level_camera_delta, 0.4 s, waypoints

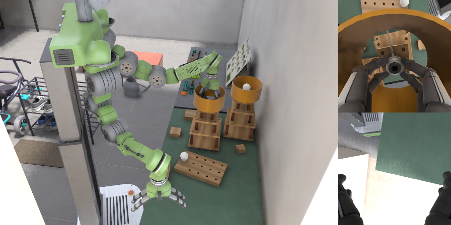R -31 1009 736, 0 100 0, 100 0 9, 126, tips 19 -101 127, 18 102 129, -18 102 129, -18 -102 129. L 235 927 1381, 0 100 0, -91 0 42, 24, tips 18 20 147, 18 -20 146, -18 -20 147, -18 21 146. Base. Camera 1228, 1 59 81, 100 -1 0

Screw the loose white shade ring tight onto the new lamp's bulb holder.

R500500500t500500500i500500500m500500500r500500500 L500502500500521500482t500490496i500515495m500516494r500485494 B500500500
